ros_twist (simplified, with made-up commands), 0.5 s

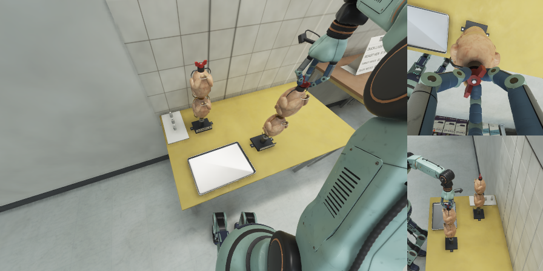R 499 -170 445, 0 1 -100, 6 -100 -1, 13, tips 0 -15 146, 10 8 146, -14 9 144. Base. Head 0 56. Camera 46 210 754, 56 0 -83, 0 -100 0

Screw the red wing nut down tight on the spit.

twist: {linear: {x: -0.006, y: 0.002, z: 0.000}, angular: {x: -0.01, y: 0.01, z: -2.17}}
gripper: {position: 0.021}
thumb: {thumb_x: 0.000, thumb_y: 0.000, thumb_z: 0.000}
index: {index_x: 0.002, index_y: -0.002, index_z: 0.002}
middle: {middle_x: 0.000, middle_y: -0.002, middle_z: 0.000}
cmd_vel: {linear: {x: 0.000, y: 0.000}, angular: {z: 0.000}}
head: {pan: 0.00, tilt: 0.00}
